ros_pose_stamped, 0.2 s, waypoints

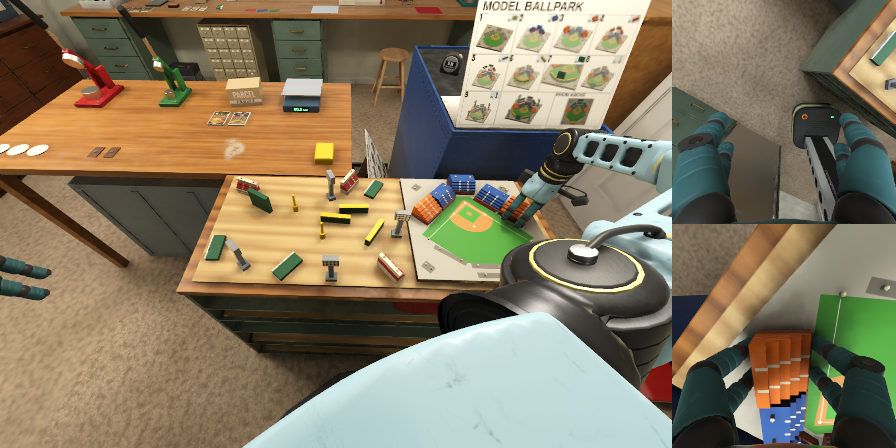R 225 -710 42, 0 1 -100, -19 98 1, 52, tips 18 -33 131, 19 35 131, -19 35 131, -19 -33 131. L 466 306 248, 0 0 -100, 0 -100 0, 112, tips 19 66 131, 19 -66 131, -19 -66 131, -19 66 131. Base. Head -32 53. Camera 115 -40 580, 51 -32 -80, -53 -85 0
right_pose: {position: {x: 0.2250, y: -0.7100, z: 0.0418}, orientation: {x: -0.097, y: 0.995, z: 0.003, w: 0.001}}
right_gripper: {position: 0.0520}
right_thumb: {thumb_x: 0.0185, thumb_y: -0.0332, thumb_z: 0.1310}
right_index: {index_x: 0.0186, index_y: 0.0350, index_z: 0.1311}
right_middle: {middle_x: -0.0186, middle_y: 0.0350, middle_z: 0.1311}
right_ring: {ring_x: -0.0186, ring_y: -0.0331, ring_z: 0.1312}
left_pose: {position: {x: 0.4665, y: 0.3063, z: 0.2476}, orientation: {x: -1.000, y: 0.000, z: 0.001, w: 0.000}}
left_gripper: {position: 0.1117}
left_thumb: {thumb_x: 0.0186, thumb_y: 0.0661, thumb_z: 0.1310}
left_index: {index_x: 0.0186, index_y: -0.0661, index_z: 0.1310}
left_middle: {middle_x: -0.0186, middle_y: -0.0661, middle_z: 0.1310}
left_ring: {ring_x: -0.0186, ring_y: 0.0661, ring_z: 0.1310}
base: {forward: 0.0000, left: 0.0000, turn_left: 0.000}
head: {pan: -0.560, tilt: 0.918}

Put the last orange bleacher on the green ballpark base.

right_pose: {position: {x: 0.2251, y: -0.7105, z: 0.0466}, orientation: {x: -0.097, y: 0.995, z: 0.005, w: 0.000}}
right_gripper: {position: 0.0577}
right_thumb: {thumb_x: 0.0185, thumb_y: -0.0372, thumb_z: 0.1310}
right_index: {index_x: 0.0186, index_y: 0.0390, index_z: 0.1311}
right_middle: {middle_x: -0.0186, middle_y: 0.0390, middle_z: 0.1311}
right_ring: {ring_x: -0.0186, ring_y: -0.0371, ring_z: 0.1312}
left_pose: {position: {x: 0.4666, y: 0.3059, z: 0.2478}, orientation: {x: -1.000, y: 0.000, z: 0.000, w: 0.000}}
head: {pan: -0.558, tilt: 0.919}
